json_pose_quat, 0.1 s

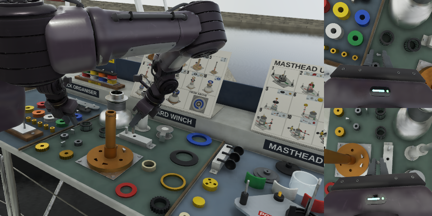R 554 -75 99, -7 53 -85, 99 14 1, 11. L 482 174 54, 48 12 -87, 23 -97 0, 25. Base. Camera -148 -561 501, 82 44 -37, 50 -86 8
{"right": {"position": [0.554, -0.075, 0.099], "rotation": [0.206, -0.631, -0.725, -0.184], "gripper": 0.011}, "left": {"position": [0.482, 0.174, 0.054], "rotation": [0.030, -0.960, -0.113, -0.255], "gripper": 0.025}, "base": [0.000, 0.000, 0.000]}

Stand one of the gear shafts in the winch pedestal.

{"right": {"position": [0.503, -0.100, 0.094], "rotation": [0.208, -0.630, -0.725, -0.183], "gripper": 0.000}, "left": {"position": [0.482, 0.173, 0.054], "rotation": [0.031, -0.960, -0.113, -0.255]}}
